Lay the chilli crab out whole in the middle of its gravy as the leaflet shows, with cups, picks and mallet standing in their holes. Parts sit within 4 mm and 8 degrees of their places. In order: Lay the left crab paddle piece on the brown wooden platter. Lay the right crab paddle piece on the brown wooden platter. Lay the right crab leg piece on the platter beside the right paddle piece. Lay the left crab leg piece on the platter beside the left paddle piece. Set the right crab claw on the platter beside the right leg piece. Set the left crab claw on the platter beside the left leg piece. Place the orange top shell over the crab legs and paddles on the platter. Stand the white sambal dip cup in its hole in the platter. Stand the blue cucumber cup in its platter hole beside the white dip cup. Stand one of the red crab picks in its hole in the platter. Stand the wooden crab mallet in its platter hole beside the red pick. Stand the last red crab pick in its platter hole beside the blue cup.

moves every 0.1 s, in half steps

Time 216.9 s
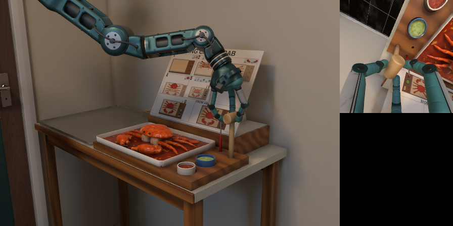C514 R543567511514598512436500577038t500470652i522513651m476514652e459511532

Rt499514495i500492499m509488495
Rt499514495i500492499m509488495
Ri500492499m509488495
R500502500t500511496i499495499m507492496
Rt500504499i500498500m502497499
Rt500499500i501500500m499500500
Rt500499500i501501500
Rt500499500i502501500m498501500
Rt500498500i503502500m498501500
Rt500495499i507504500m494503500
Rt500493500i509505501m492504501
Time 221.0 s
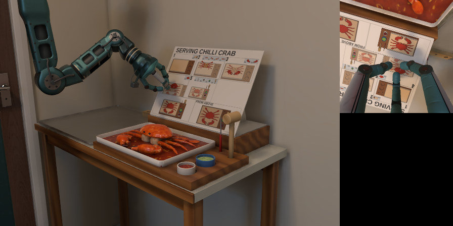C514 R491555586559569542453487587022t500480652i517510652m484509652e398543548

R438496587518498505500t500499501m498501501
R447498592516498509500
R454500598513500510500
R470508603507502516500
R487520605502504522500
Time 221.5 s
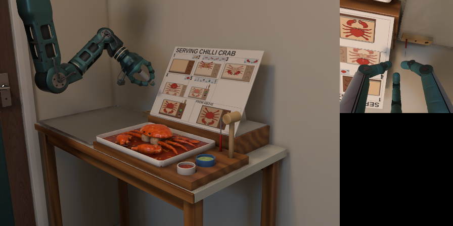C514 R478555612554567550456472585025t500479653i518510652m482510652e401542554

R511530600494510524500
R532540591487514527500
R544544573483514530500
R548544554482514529500
R545542534481514526500
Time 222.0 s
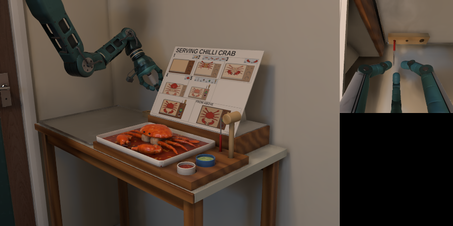C514 R486566634541584535474474593025t500479653i518510653m482510652e419532580

R538540519482512524500
R526538507486510517500
R513534501491506511500
R504520497496502507500
hold
